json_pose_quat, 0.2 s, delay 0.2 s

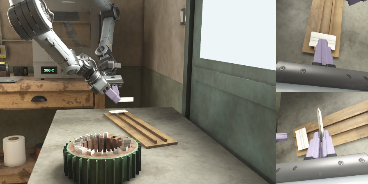R 298 84 104, 49 50 -71, 58 -80 -15, 10. L 248 213 77, 49 -51 -71, -72 -69 0, 0. Base. Camera 785 -1033 353, -32 93 -18, 94 33 1
{"right": {"position": [0.298, 0.084, 0.104], "rotation": [0.184, -0.888, -0.260, -0.332], "gripper": 0.010}, "left": {"position": [0.248, 0.213, 0.077], "rotation": [0.149, 0.850, -0.362, 0.352], "gripper": 0.000}, "base": [0.000, 0.000, 0.000]}

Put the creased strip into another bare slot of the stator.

{"right": {"position": [0.328, -0.003, 0.149], "rotation": [0.290, -0.924, -0.017, -0.247], "gripper": 0.007}, "left": {"position": [0.247, 0.213, 0.077]}}
